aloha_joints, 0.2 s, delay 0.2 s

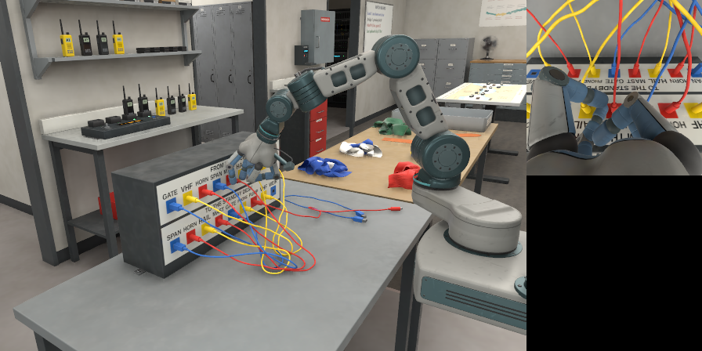R joints 38 -70 21 100 18 32 -27, 665 78 187, 50 0 -87, 62 70 35, 35, tips 0 -25 127, -23 0 98, 0 29 158, -29 0 157. Torso joints 585. Base. Camera -8 963 571, 54 -78 -31, -83 -56 -2
[0.671, -1.214, 0.369, 1.739, 0.310, 0.555, -0.464, 0.22, 0.000, -0.025, 0.127, -0.023, 0.000, 0.098, 0.000, 0.029, 0.158, -0.029, 0.000, 0.157, 0.585, 0.000, 0.000, 0.000]

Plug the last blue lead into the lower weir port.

[0.813, -1.240, 0.246, 1.847, 0.115, 0.531, -0.670, 0.21, 0.000, -0.025, 0.127, -0.023, 0.000, 0.098, 0.000, 0.029, 0.157, -0.029, 0.000, 0.157, 0.585, 0.000, 0.000, 0.000]
